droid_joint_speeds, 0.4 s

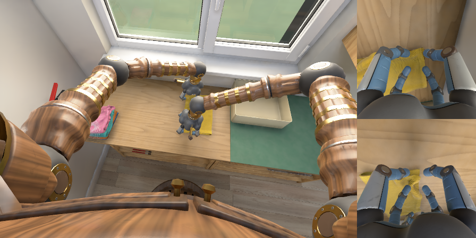R joints 21 77 -127 106 59 -52 51, 515 22 894, 5 14 -99, 67 73 14, 57, tips 0 -38 178, 38 0 179, 0 38 179, -38 0 179. L joints 16 67 -105 69 61 -71 -71, 754 38 896, 14 12 -98, 69 70 18, 56, tips 0 38 179, 38 0 179, 0 -38 179, -38 0 179. Torso joints 548. Base. Camera 104 9 1773, 46 7 -88, 15 -99 0

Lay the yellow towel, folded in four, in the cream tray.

[0.00, 0.28, -0.07, 0.16, 0.18, 0.12, -0.55, 0.71, 0.000, 0.000, 0.000, 0.000, 0.000, 0.000, 0.000, 0.000, 0.000, 0.000, 0.000, 0.000, 0.19, 0.05, 0.06, 0.25, 0.10, -0.02, -0.05, 0.71, 0.000, 0.000, 0.000, 0.000, 0.000, 0.000, 0.000, 0.000, 0.000, 0.000, 0.000, 0.000, 0.001, 0.000, 0.000, 0.000]
